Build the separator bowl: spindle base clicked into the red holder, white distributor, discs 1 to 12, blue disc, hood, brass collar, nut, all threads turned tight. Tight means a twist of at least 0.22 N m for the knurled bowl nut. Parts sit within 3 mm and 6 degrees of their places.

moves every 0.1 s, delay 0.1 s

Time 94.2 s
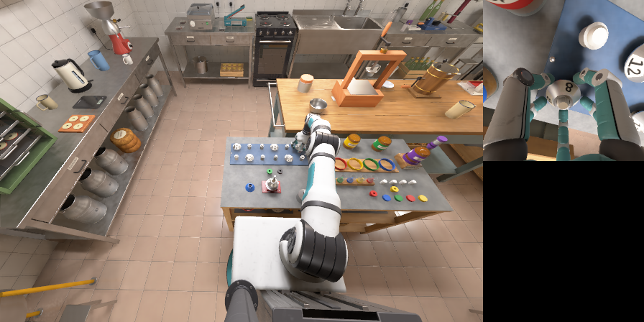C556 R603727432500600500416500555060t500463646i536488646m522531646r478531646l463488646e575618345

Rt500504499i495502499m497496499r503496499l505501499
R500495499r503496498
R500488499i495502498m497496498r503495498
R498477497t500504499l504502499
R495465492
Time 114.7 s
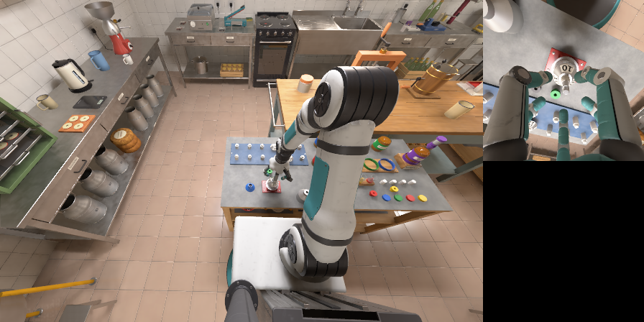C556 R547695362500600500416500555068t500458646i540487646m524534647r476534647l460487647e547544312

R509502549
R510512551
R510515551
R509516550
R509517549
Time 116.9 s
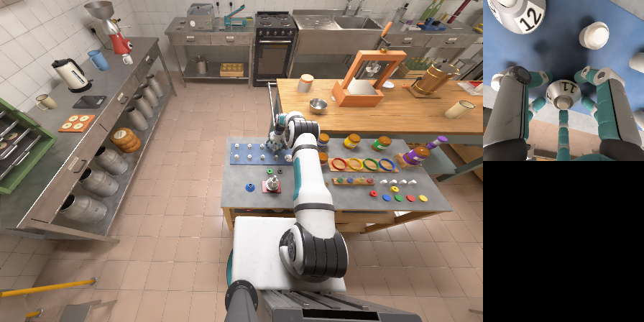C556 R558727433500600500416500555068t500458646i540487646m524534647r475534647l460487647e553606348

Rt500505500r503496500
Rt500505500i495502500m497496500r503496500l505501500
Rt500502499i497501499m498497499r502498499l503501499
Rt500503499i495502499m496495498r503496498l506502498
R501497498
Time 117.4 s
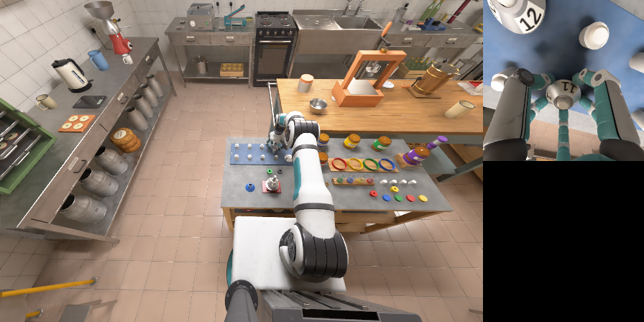C556 R558727432500600500416500555057t500463646i535488646m521529647r479530646l465489647e553606348

R501490498r502497499
R500481498
R499468492
R498459483
R496462468
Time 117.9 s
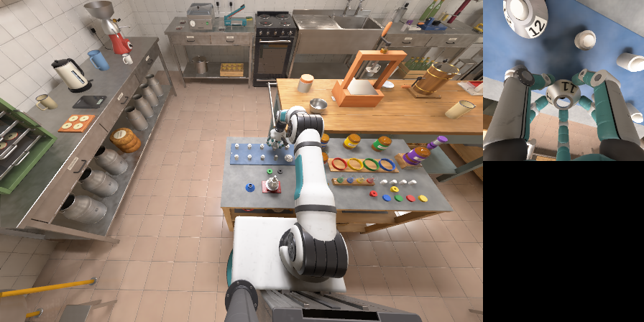C557 R558717430500600500416500555056t500463646i535489646m521529646r479529646l466489646e553599347

R493473455
R492479449
R492480447
R492480447
R492480446
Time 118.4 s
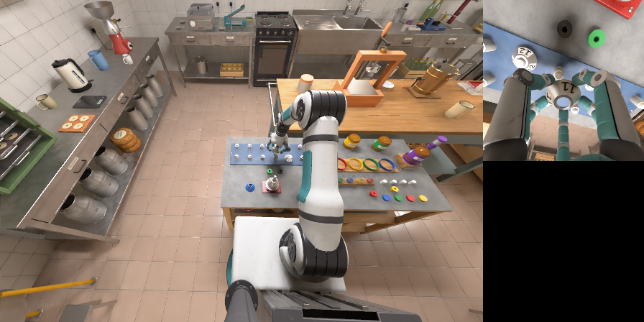C556 R554704406500600501416500555056t500463646i535489646m521529646r479529646l466489646e551570336

R492480446
R492480446
R492482446
R492484446
R492489446
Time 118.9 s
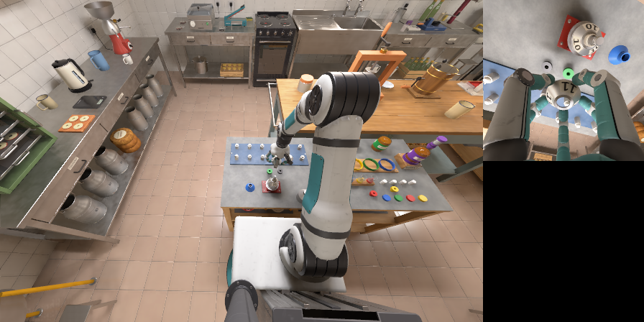C556 R550694378500600501416500555056t500463646i535489646m521529646r479529646l466489646e549551320

R492494448
R494498459
R497499472
R499500486
hold
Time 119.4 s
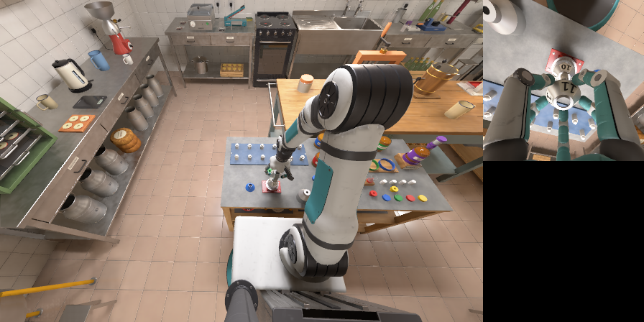C556 R546692358500600500416500555056t500463646i535489646m521529646r479529646l466489646e547541307

R501499499
R501499499
R501500499
R501505499
R501513499
R501524500
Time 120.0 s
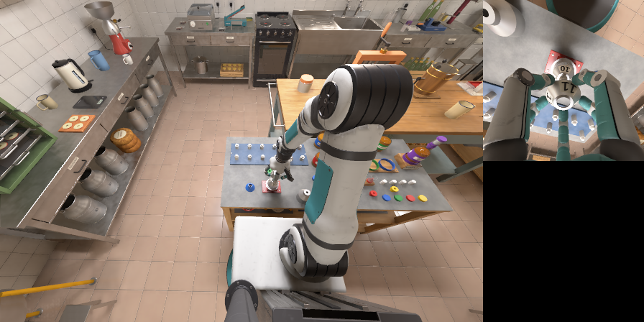C556 R546693357500600500416500555056t500463646i535489646m521529646r479529646l466489646e547541308

R500533500
R500533499
R501527498i497500499m498497499r501498500l503501499
R501520499t500501500i499500500m499499500r500499500l501500500
R501515499t500499500i501500500m500501500r500500499l499500500
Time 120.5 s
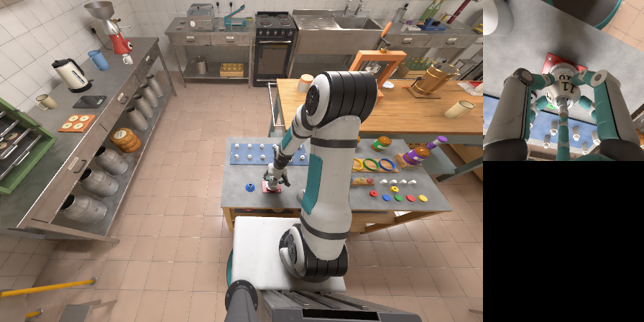C556 R546708357500600500416500555056t500463646i535489646m521529646r479529646l466489646e547551320

R501508499r500501500
Rt500499500i501500500m501501500r500501500l499500500
Rt500499500i501500500r499501500
Rt500497500i503499500m502502500r498502500l497499500
Ri503499500m502502500r498502500
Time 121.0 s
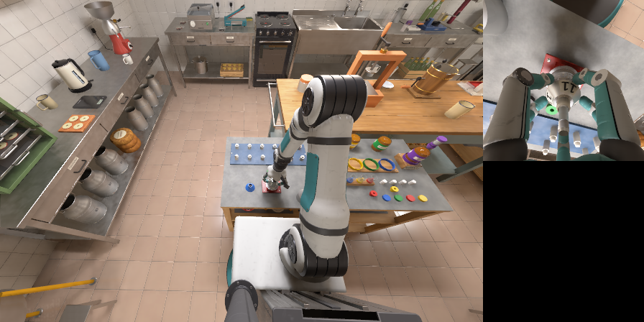C556 R546712357500600500416500555059t500462646i536488646m522530647r478530646l464489647e547554323

R500500499t500498500i503499500m502503500r498502500l497499500
R500499499t500499500r499502500l498499500
R501493499t500499500
R501484499
R501469499
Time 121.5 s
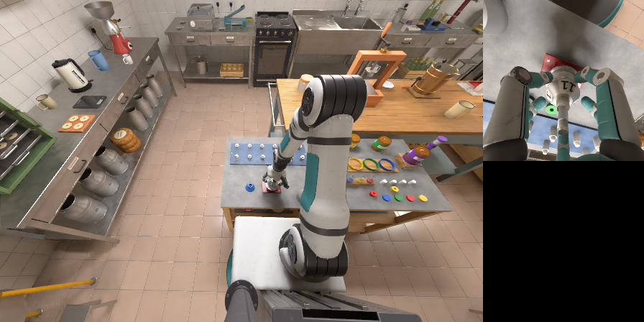C556 R546712357500600500416500555066t500459646i539487647m524533647r476533646l461487647e547553322

R502458500
R508459510
R516469522
R524486534
R529502540
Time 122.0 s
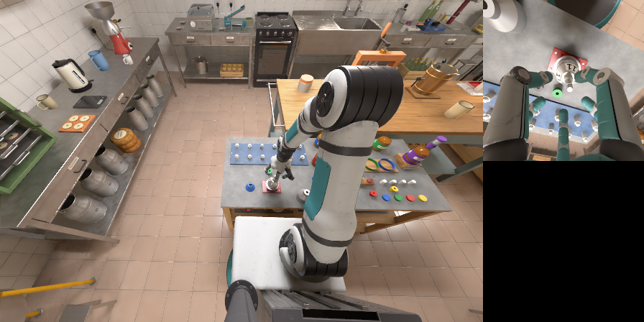C556 R549694362500600500416500555067t500458646i540487647m525534647r476534646l461487647e548543311

R530514541
R529519540
R528521539
R527521538
R527522539
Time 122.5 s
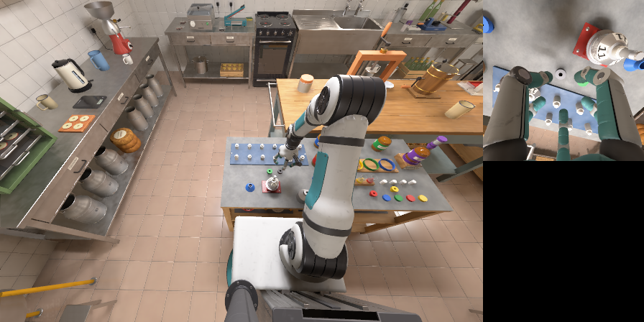C556 R564700383500600499416500555067t500458646i540487647m524534647r476534646l461487647e556555324

R528522539
R527523538
R525525536
R519530526
R511535514
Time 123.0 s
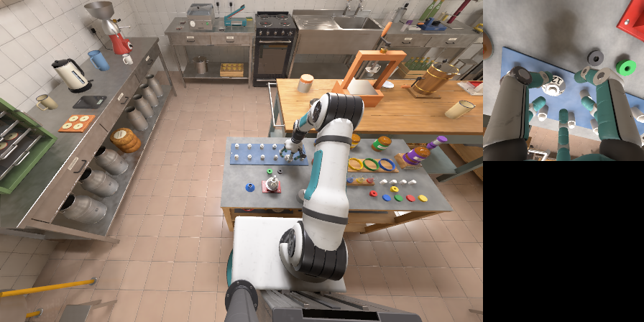C556 R578713404500600499416500555067t500458646i540487647m524534647r476534646l460487647e563575337

R504531505
R501521501
R500510499
hold
hold
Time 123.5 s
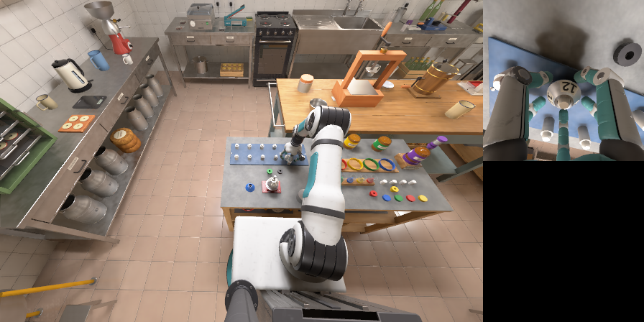C556 R581727408500600500416500555067t500458646i540487647m524534647r476534646l460487647e566588342

R500499499
hold
hold
hold
R499499499
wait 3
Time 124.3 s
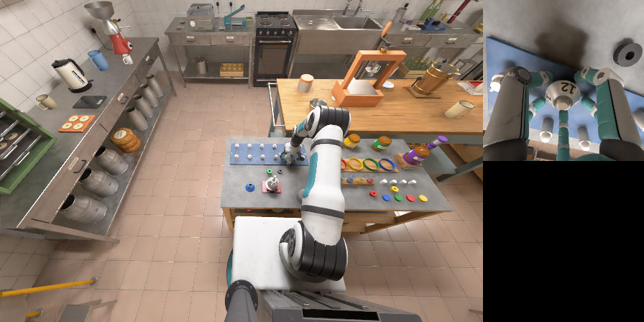C556 R580727408500600500416500555067t500458646i540487647m524534647r476534646l460487647e565588342

Rt500503500i497501500m498497500r501498500l503501500
Rt500504500i495502500m497496500r502497500l505502500
Rt500504500m497496500
Rt500504500i496501500m498497500r502497500l504501500
Rt500501500m498498499r501499500l502501499
Rt500503499i495502498m496495498r503496499l506502498
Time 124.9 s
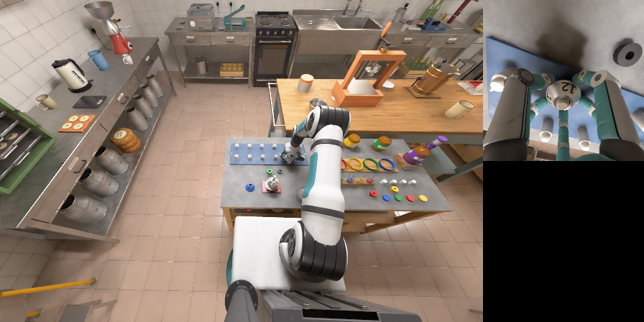C556 R580727408500600500416500555058t500463646i535489647m522530647r478530646l465489647e565588342

R501495499
R501487499r502497499
R499476497
R495463492
R489458483i497501499
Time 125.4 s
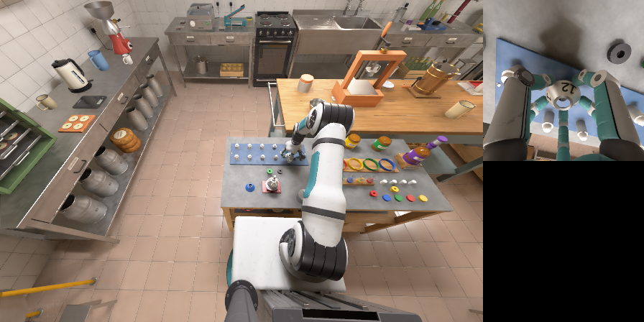C556 R580720407500600500416500555056t500464646i534489646m521529646r478530646l466489646e565584341

R480463470
R474471461
R472474458
R472475458
R473475457
